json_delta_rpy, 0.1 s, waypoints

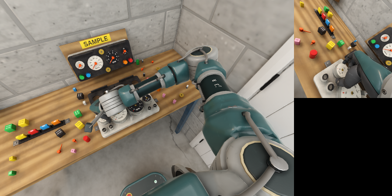R 454 37 42, -1 0 -100, 85 52 -1, 35, tips 15 12 124, 14 80 125, 7 44 66, -10 41 58, -22 41 52. Base. Camera 119 -34 598, 51 -24 -82, -43 -90 0

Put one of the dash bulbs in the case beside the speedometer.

{"arm": {"position": {"x": 0.4, "y": -0.3, "z": 0.6}, "rotation": {"roll": -0.1, "pitch": -0.1, "yaw": -0.9}, "grip": 0.38, "thumb": {"thumb_x": 0.1, "thumb_y": -1.2, "thumb_z": 0.0}, "index": {"index_x": 0.0, "index_y": 1.2, "index_z": 0.0}, "middle": {"middle_x": 0.0, "middle_y": -1.0, "middle_z": 7.0}, "ring": {"ring_x": 0.0, "ring_y": -1.0, "ring_z": 6.0}, "little": {"little_x": 1.0, "little_y": -3.0, "little_z": 4.0}}, "base": {"forward": 0.3, "left": 0.6, "turn_left": 0.0}}
